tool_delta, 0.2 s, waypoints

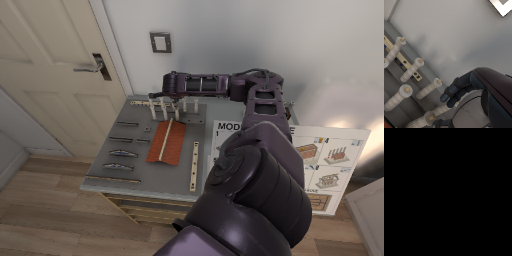R -70 490 549, 4 100 7, -4 -7 100, 25, tips 12 21 105, 20 58 106, 5 59 106, -8 34 55, -18 33 50. Base. Head -56 50. Camera 614, 0 77 64, 100 0 0

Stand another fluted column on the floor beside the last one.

R501499513500500500499t500500500i500500500m500499500r500500500l500500500 B500500500 E501500
